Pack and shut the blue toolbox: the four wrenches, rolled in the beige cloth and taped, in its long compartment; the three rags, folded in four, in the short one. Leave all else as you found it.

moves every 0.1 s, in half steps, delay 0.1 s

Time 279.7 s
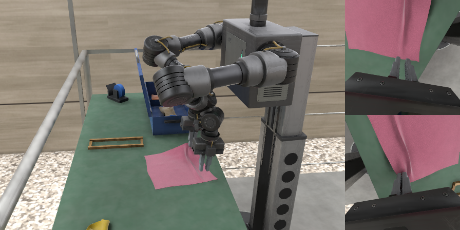C524 R520686579490600498403490480002e481589608 L529685532490599502597509520016e499585490

R506524515502496491500 L517518518497496490500e495528520
R506524515502494491500 L517518518497494490507e498532515
R506524513502494491500 L515518517500494492500e503530510
R505520509502496493500 L514518513500496492500
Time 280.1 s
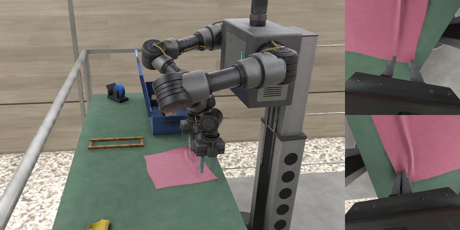C524 R521691582497600499403497476002e479594612 L533689536497600501597503524034e499592493

R503512505501498496500 L508518508
R503506503 L505516505
L502516501
R501500502 L500518500500500500505e511528489
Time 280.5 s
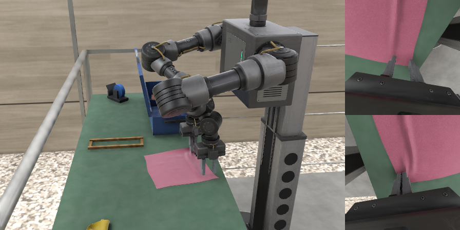C524 R522694583500600500403500474002e478597615 L534693537500600501597500526034e499596494

L500518500e512532484
L500514500e511526487
L500510500500500500497e508518492
Le505510497
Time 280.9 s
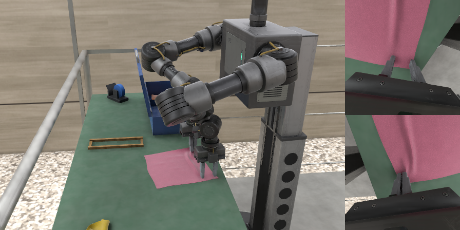C524 R521693583500600500403500475002e478597615 L534696537500600501597500526039e501602492

L500504500
L500504500500500500497
L498504501
L498504499500500500496
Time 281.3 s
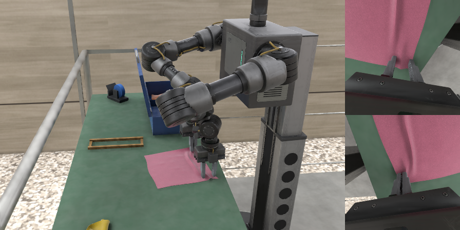C524 R522694583500600499403500475002e478597615 L534696537500600500597500526033e502603491

L496504499
L496504499500500500494
L493504498
L493504498500500500494
